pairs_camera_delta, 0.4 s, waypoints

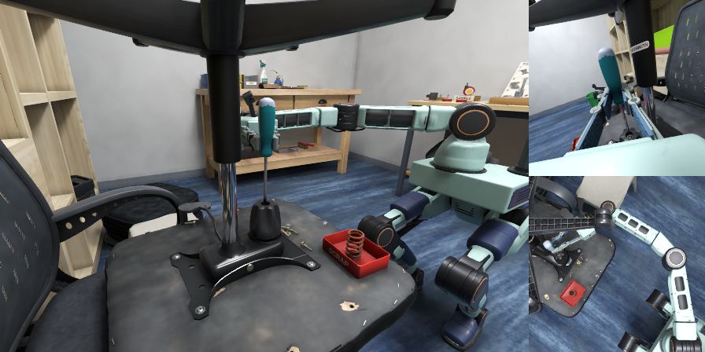R 2 -68 501, 13 33 -93, -99 2 -13, 21. Base. Camera 886, 0 -94 -33

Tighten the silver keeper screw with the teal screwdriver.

position x=+0 y=-1 z=-1 rotation rx=+0.2 ry=-5.7 rz=-2.1 grip=-21 | base forward=+0 left=+0 turn_left=+0.0
